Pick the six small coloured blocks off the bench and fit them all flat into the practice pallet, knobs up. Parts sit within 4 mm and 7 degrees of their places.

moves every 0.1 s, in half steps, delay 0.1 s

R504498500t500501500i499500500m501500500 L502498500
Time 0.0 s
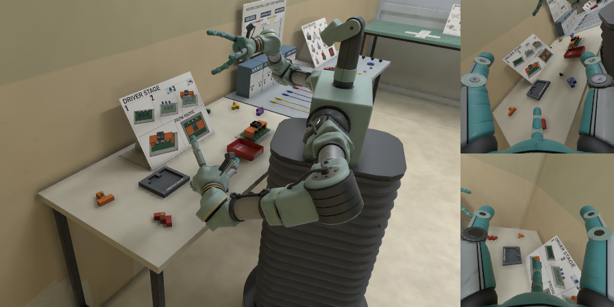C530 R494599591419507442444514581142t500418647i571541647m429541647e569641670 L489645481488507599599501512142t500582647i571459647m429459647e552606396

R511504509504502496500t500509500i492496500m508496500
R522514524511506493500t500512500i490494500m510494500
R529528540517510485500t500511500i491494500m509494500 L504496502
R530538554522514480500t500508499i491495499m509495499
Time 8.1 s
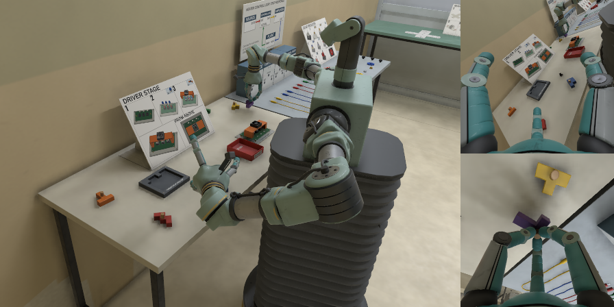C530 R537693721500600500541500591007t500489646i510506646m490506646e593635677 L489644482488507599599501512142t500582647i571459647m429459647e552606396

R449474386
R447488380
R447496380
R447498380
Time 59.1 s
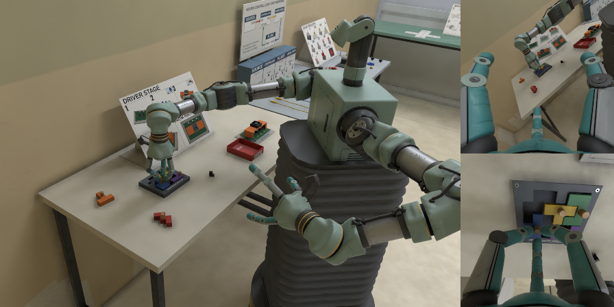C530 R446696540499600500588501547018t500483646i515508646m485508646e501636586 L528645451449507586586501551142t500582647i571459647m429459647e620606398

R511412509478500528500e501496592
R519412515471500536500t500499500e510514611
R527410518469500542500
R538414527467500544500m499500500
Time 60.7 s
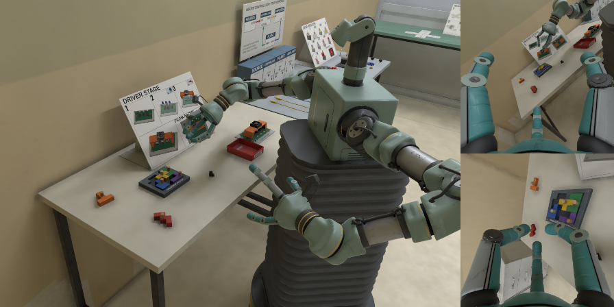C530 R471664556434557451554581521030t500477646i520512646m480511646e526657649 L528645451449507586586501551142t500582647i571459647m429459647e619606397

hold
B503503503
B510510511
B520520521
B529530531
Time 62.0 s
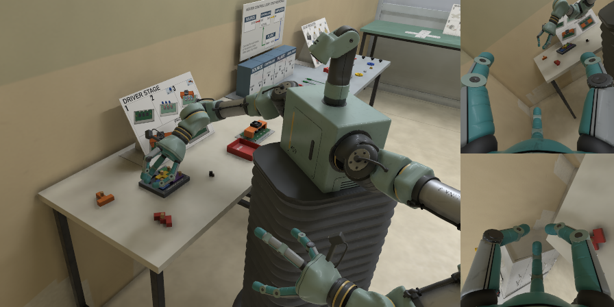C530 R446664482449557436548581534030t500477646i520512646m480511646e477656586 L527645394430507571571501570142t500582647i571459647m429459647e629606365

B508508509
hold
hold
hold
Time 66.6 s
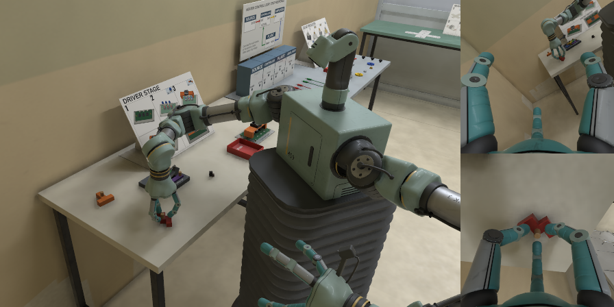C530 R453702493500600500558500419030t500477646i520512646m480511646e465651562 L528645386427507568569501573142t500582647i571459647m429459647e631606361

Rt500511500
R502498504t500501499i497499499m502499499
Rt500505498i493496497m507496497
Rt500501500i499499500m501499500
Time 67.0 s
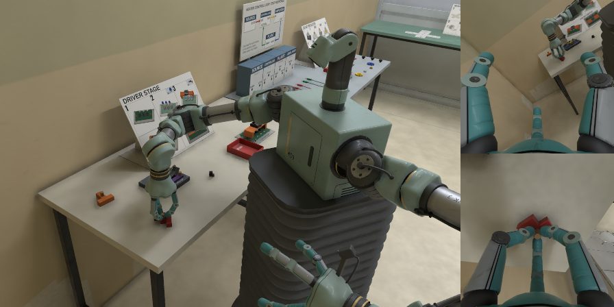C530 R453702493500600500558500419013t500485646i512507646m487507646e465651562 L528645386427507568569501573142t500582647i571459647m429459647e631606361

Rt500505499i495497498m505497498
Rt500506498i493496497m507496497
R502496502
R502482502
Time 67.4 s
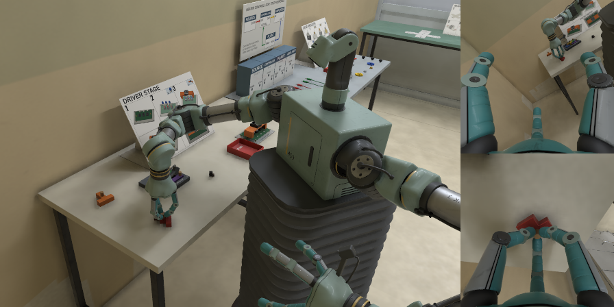C530 R453702493500600500558500419008t500488646i510506646m490506645e465651562 L528645386427507568569501573142t500582647i571459647m429459647e631606361

R502464504
R497442514498488500500
R494432528500474500500
R491440543500452500500
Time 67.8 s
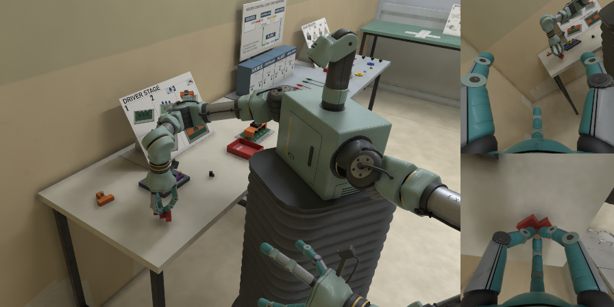C530 R453695495500600500562500421007t500488646i510506646m490506646e464648563 L528645386427507568569501573142t500582647i571459647m429459647e631606361

R488460551500436500500
R488476555500424500500
R486484557500422500500
R486488557500422500500
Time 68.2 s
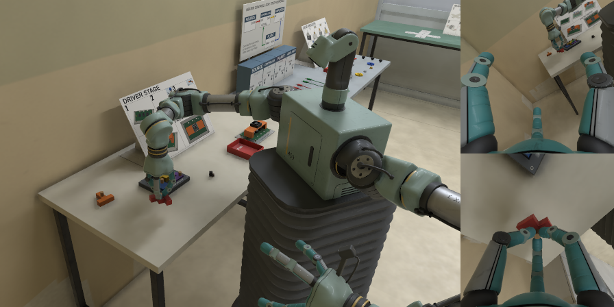C530 R451688504500600500588500453007t500488646i510506646m490506646e464639571 L528644386427507568569501573142t500582647i571459647m429459647e631606361

R486492557500422500500
R488496557500422500500
R487496559500422500500
R487498559500422500500
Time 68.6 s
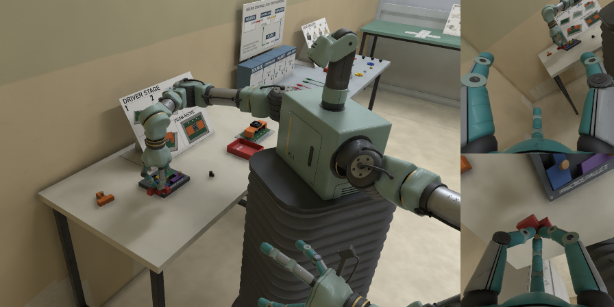C530 R448687514500600500600500501007t500488646i510506646m490506646e467633580 L528645386427507568569501573142t500582647i571459647m429459647e631606361

R485498559500422500500
R485498559500422500500
R486498557500422500500
R488498557500420500500
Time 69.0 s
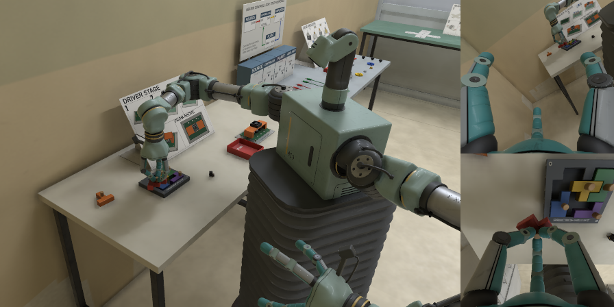C530 R445687525500600500587500549007t500488646i510506646m490506646e471629589 L528644386427507568569501573142t500582647i571459647m429459647e631606361

R488500557500420502500
R487500559500422502500
R488502557500422502500
R486504557500428500500
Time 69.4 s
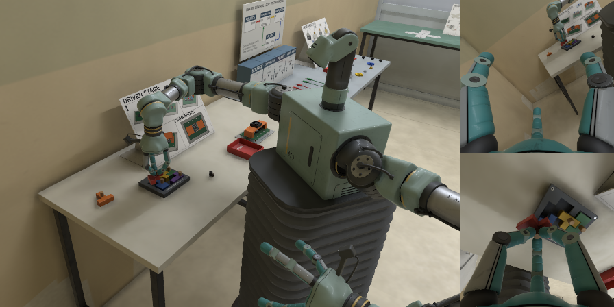C530 R442688535500600500552500585007t500488646i510506646m490506646e476626596 L528644386427507568569501573142t500582647i571459647m429459647e631606361

R488508553500438500500
R489512545500458500500
R493516534500474500500
R496512520
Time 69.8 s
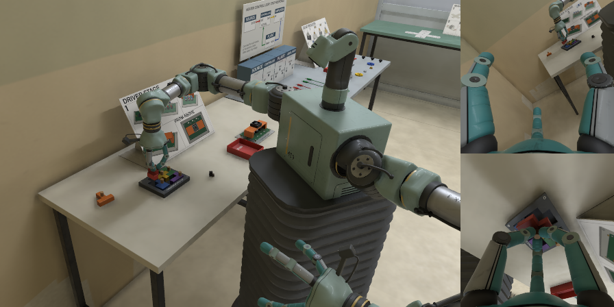C530 R440690544500600499519500598007t500488646i510506646m490506646e480625601 L528644386427507568569501573142t500582647i571459647m429459647e631606361

hold
hold
hold
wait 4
R500504500500496502500
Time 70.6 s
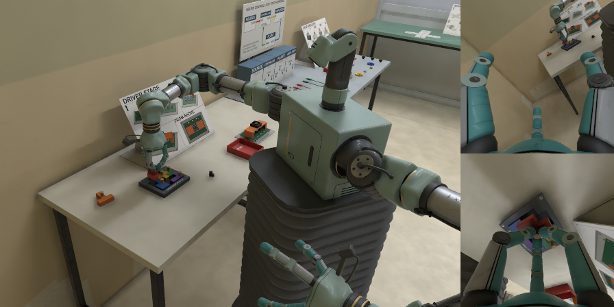C530 R439691546500600500516500599007t500488646i510506646m490506646e481625602 L528644386427507568569501573142t500582647i571459647m429459647e631606361

R498512502498492502500
R500520502
R500522502500496500500
R502520502
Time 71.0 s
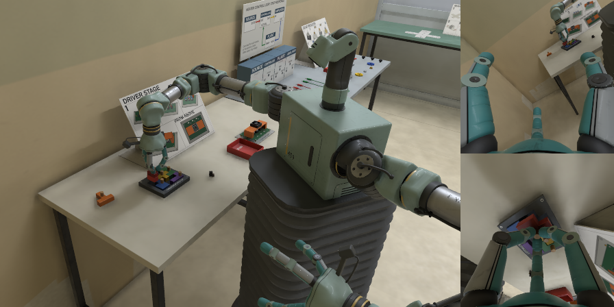C530 R439694546500600499513501599007t500488646i510506646m490506646e481626602 L528644386427507568569501573142t500582647i571459647m429459647e631606361

R502518500
R502518500
R502516500
R502514502
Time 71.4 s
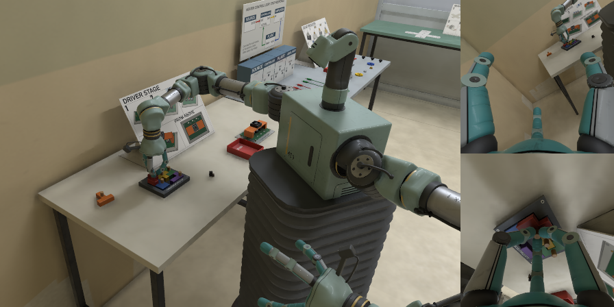C530 R439698546500600499512501599007t500488646i510506646m490506646e481628602 L528644386427507568569501573142t500582647i571459647m429459647e631606361

R502512502
R502510502
hold
R502500500i493497497m507497497
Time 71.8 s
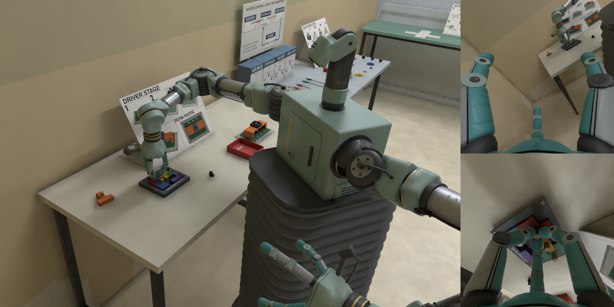C530 R439701546500600499512501599007t500488646i510506646m490506646e481629602 L528644386427507568569501573142t500582647i571459647m429459647e631606361

R502498500
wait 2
Rt500502499i496498498m504498498
R502494502t500499500i500499500m500499500
R502492502t500498500i501501500m499501500
R502490500t500497500i502502500m498502500
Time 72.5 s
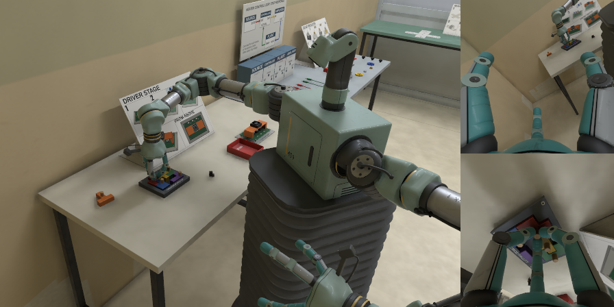C530 R439701546500600499512501599008t500488646i510506646m489506646e481629602 L528644386427507568569501573142t500582647i571459647m429459647e631606361

R500482500t500497500i503502500m497502500
R498472498t500492500i508504500m493504500
R481458489m493504500
R460452475t500494500i506503500
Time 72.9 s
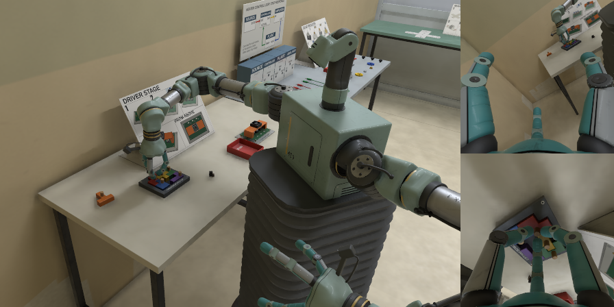C530 R439698545500600499512501599017t500483646i514508646m486509646e481628602 L528644386427507568569501573142t500582647i571459647m429459647e631606361

R431458459
R414472447
R404486441m499500501
R402492438
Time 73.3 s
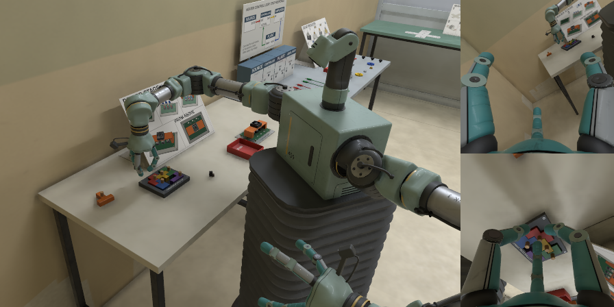C530 R428691539500600499512501599029t500477646i519511646m481512646e473626592 L528644386427507568569501573142t500582647i571459647m429459647e631606361

R402498440
R404502441
R414512447
R425518454502500502500
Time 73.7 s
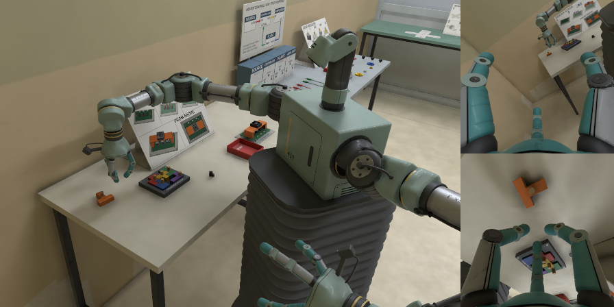C530 R409690527501600499512501599029t500477646i520511646m480512647e463625572 L528645386427507568569501573142t500582647i571459647m429459647e631606361

R450526470
R471526484
R488518497
hold
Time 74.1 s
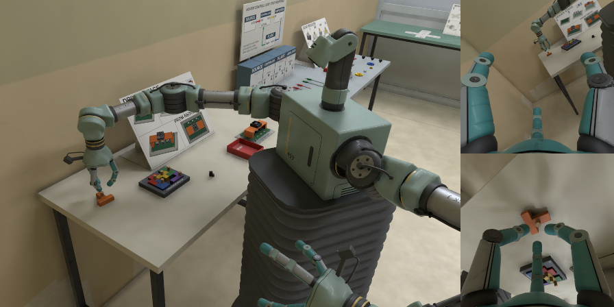C530 R398695520501600500512500599029t500477646i520511646m480512647e459628556 L528645386427507568569501573142t500582647i571459647m429459647e631606361

hold
hold
hold
R504516502
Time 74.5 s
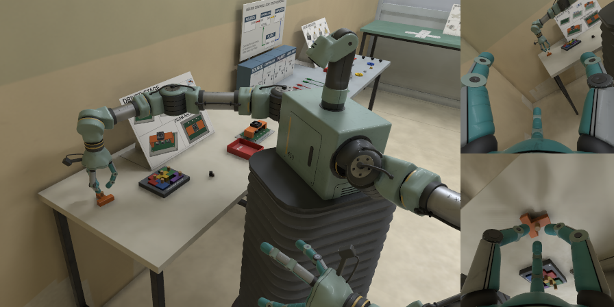C530 R397696520500600500512500599029t500477646i520511646m480512647e459629555 L528644386427507568569501573142t500582647i571459647m429459647e632606361

R504530502
R502534502
R502524502
R502512502
